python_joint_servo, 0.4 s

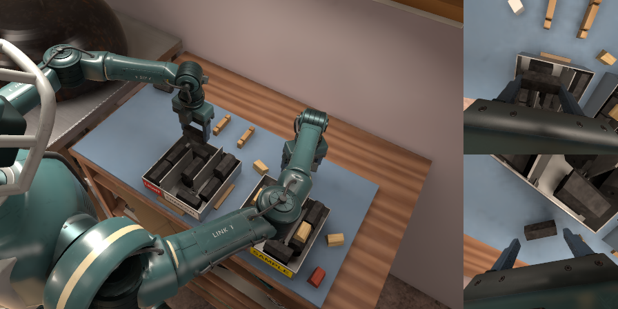R joints 77 30 -82 43 -99 83 -33, 617 -314 79, 0 0 -100, -73 68 0, 87. L joints 88 7 -94 69 -90 86 -118, 519 -8 144, 0 0 -100, 0 -100 0, 70. Torso joints 460. Base. Camera 5 -464 944, 50 32 -80, 55 -83 1
right.servo_j([1.349, 0.515, -1.436, 0.756, -1.725, 1.450, -0.584])
right.gripper.move(0.087)
left.servo_j([1.541, 0.123, -1.636, 1.202, -1.573, 1.493, -2.057])
left.gripper.move(0.070)
torso.move(0.460)
base.move(0.000, 0.000, 0.000)

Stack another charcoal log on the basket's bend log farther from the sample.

right.servo_j([1.311, 0.491, -1.441, 0.708, -1.729, 1.403, -0.606])
left.servo_j([1.477, 0.110, -1.670, 1.172, -1.614, 1.430, -2.066])
left.gripper.move(0.064)
